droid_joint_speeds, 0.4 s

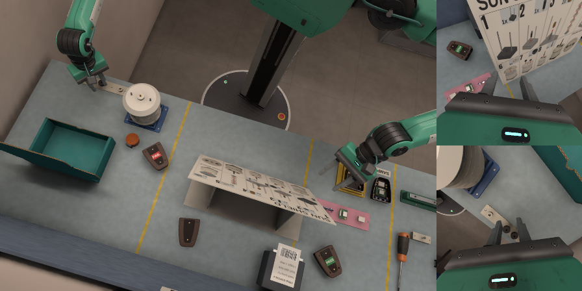R joints 41 57 -48 91 -111 85 -45, 582 -425 93, 3 8 -100, 94 -35 0, 32. L joints 16 95 -40 131 -123 38 36, 465 397 203, 54 -19 -82, -32 -95 1, 50. Torso joints 777. Base. Camera 849 134 1030, -32 -9 -94, -54 84 11

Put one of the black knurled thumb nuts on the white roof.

[-0.13, 0.15, -0.07, 0.05, -0.05, -0.10, -0.29, 0.71, 0.00, 0.00, 0.00, 0.00, 0.00, 0.00, 0.00, 0.54, 0.000, 0.000, 0.000, 0.000]
